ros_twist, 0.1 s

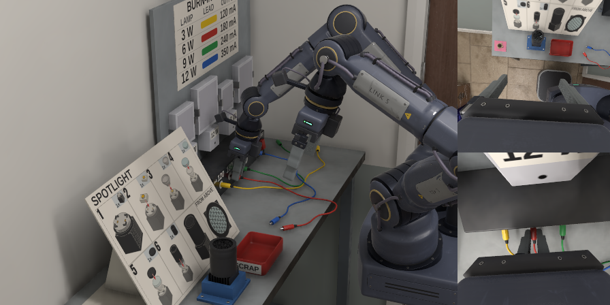R 580 -153 43, 24 0 -97, 0 -100 0, 12. L 235 344 341, 30 -1 -95, 0 -100 0, 110. Base. Camera -178 1613 926, 37 -84 -39, -92 -40 -2

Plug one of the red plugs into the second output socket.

right_twist: {linear: {x: 0.015, y: -0.004, z: -0.001}, angular: {x: 0.00, y: 0.00, z: 0.00}}
right_gripper: {position: 0.000}
left_twist: {linear: {x: 0.000, y: 0.000, z: 0.000}, angular: {x: 0.00, y: 0.00, z: 0.00}}
left_gripper: {position: 0.110}
cmd_vel: {linear: {x: 0.000, y: 0.000}, angular: {z: 0.00}}
